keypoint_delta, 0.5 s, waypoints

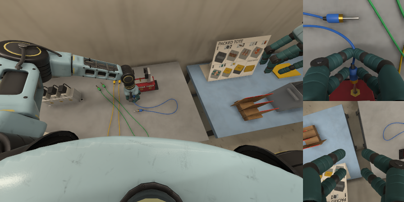R 383 240 238, 0 100 0, -100 0 7, 24, tips 19 -20 131, 19 20 131, -19 20 131, -19 -20 131. L -118 605 307, 1 100 -8, -100 0 -9, 0, tips 18 4 131, 19 -6 131, -19 -13 130, -19 12 130. Base. Camera 1509, 0 90 43, 100 0 0

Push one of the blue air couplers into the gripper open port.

R500500500505500500496500500t500501499i500500500m500500500r500500500 L499503498497500531497500532t500471479i500541465m500540469r500460470 B500500499
